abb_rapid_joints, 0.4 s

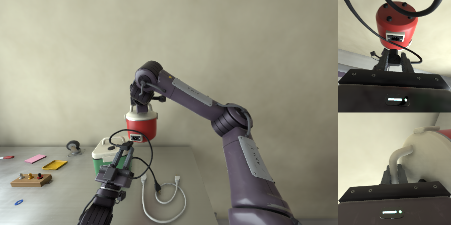R joints 137 49 -100 88 -84 -31 55, 639 -378 402, 81 -43 -39, -34 18 -92, 14. L joints 29 -7 -47 91 0 11 19, 526 -236 254, 43 -69 58, 83 55 3, 31. Torso joints 599. Camera 122 -70 511, 68 -69 -24, -71 -70 0
T_ROB_R: MoveAbsJ [136.9,49.3,-99.6,87.5,-83.7,-30.6,54.8], vmax, fine, tool0;
T_ROB_R: g_MoveTo 13.6;
T_ROB_L: MoveAbsJ [29.4,-7.1,-47.3,91.1,0.1,11.3,18.6], vmax, fine, tool0;
T_ROB_L: g_MoveTo 31.3;
Set_torso [599.5];

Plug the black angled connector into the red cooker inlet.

T_ROB_R: MoveAbsJ [137.1,49.0,-99.4,87.3,-84.2,-30.2,54.8], vmax, fine, tool0;
T_ROB_R: g_MoveTo 0.1;
T_ROB_L: MoveAbsJ [31.3,-9.4,-48.3,87.0,2.5,11.6,19.9], vmax, fine, tool0;
T_ROB_L: g_MoveTo 0.1;
